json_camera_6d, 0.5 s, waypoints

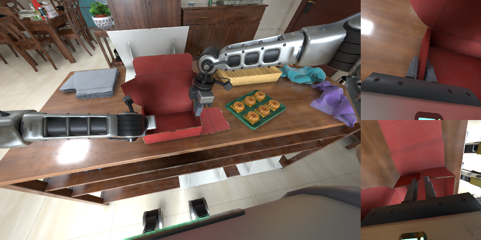R 71 -39 509, -7 64 76, 19 76 -62, 19. L -153 15 522, -11 1 99, 98 -15 11, 16. Base. Head -12 50. Camera 438, 0 -64 -77
{"right": {"position": [0.071, -0.039, 0.509], "rotation": [0.979, -0.104, 0.173, 0.190, 0.760, -0.621], "gripper": 0.019}, "left": {"position": [-0.153, 0.015, 0.522], "rotation": [-0.148, -0.989, -0.008, 0.983, -0.148, 0.112], "gripper": 0.016}, "base": [0.000, 0.000, 0.000], "head": [-0.202, 0.878]}

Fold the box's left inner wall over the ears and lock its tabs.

{"right": {"position": [0.102, -0.051, 0.502], "rotation": [0.980, -0.114, 0.162, 0.192, 0.756, -0.626], "gripper": 0.043}, "left": {"position": [-0.157, 0.016, 0.527], "rotation": [-0.144, -0.988, -0.049, 0.981, -0.149, 0.124], "gripper": 0.000}, "base": [0.000, 0.000, 0.000], "head": [-0.200, 0.878]}
